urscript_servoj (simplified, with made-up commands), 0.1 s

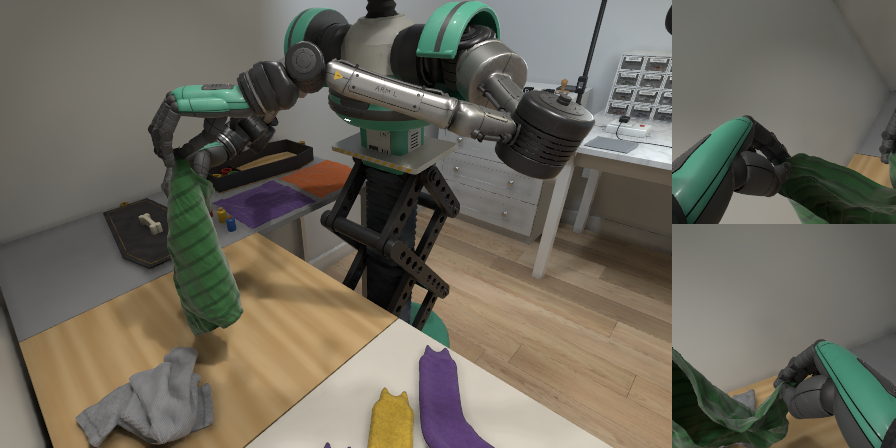R joints 30 34 -45 125 -8 -71 109, 529 -57 1023, 57 54 -62, 78 -60 19, 0, tips 14 52 119, 21 57 126, 4 54 124, -12 50 122, -27 52 109. L joints 70 53 -57 113 57 -41 26, 566 73 1149, 43 -33 -84, -67 50 -54, 0, tips 15 -48 121, 18 -59 125, 4 -57 125, -12 -52 122, -28 -53 109. Torso joints 303. Base. Camera 772 616 1330, -59 -63 -50, -71 70 -5
right: servoj([0.5224, 0.5934, -0.7848, 2.1768, -0.1380, -1.2348, 1.9035])
right: rq_move(255)
right: set_thumb([0.014, 0.052, 0.119])
right: set_index([0.021, 0.057, 0.126])
right: set_middle([0.004, 0.054, 0.124])
right: set_ring([-0.012, 0.050, 0.122])
right: set_little([-0.027, 0.052, 0.109])
left: servoj([1.2254, 0.9298, -0.9962, 1.9724, 0.9939, -0.7225, 0.4483])
left: rq_move(255)
left: set_thumb([0.015, -0.048, 0.121])
left: set_index([0.018, -0.059, 0.125])
left: set_middle([0.004, -0.057, 0.125])
left: set_ring([-0.012, -0.052, 0.122])
left: set_little([-0.028, -0.053, 0.109])
set_torso([0.303])
set_base([0.000, 0.000, 0.0000])

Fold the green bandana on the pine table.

right: servoj([0.5669, 0.6518, -0.7832, 2.1897, -0.0701, -1.2154, 1.7986])
right: set_thumb([0.020, 0.077, 0.103])
right: set_index([0.020, 0.033, 0.115])
right: set_middle([0.004, 0.045, 0.120])
right: set_ring([-0.012, 0.051, 0.122])
right: set_little([-0.028, 0.053, 0.109])
left: servoj([1.2257, 0.9473, -1.0135, 1.9788, 0.9973, -0.7061, 0.4538])
left: set_thumb([0.021, -0.076, 0.103])
left: set_index([0.020, -0.036, 0.115])
left: set_middle([0.005, -0.045, 0.119])
set_base([0.000, 0.000, -0.0001])
